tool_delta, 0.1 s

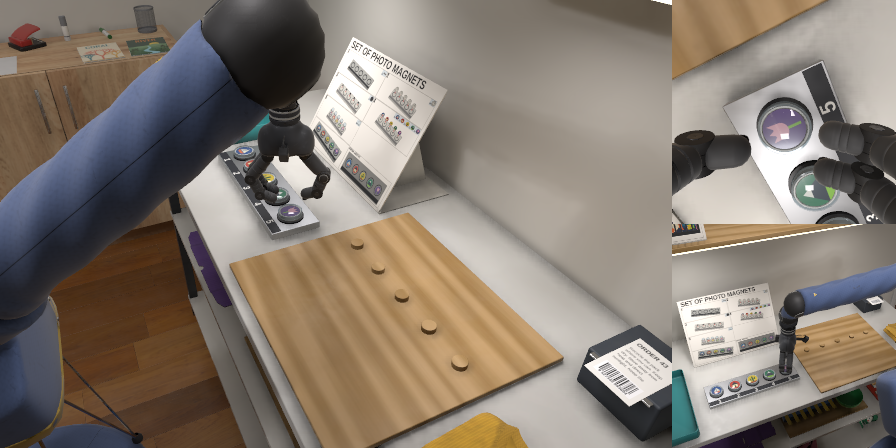R -97 605 959, 0 100 1, -100 0 4, 47, tips 0 -35 158, 15 34 160, -15 34 160. Base. Camera 672, 0 57 82, 100 0 0

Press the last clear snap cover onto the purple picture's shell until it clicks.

R503508464500500500522t500485519i500511517m500512516 B500500500
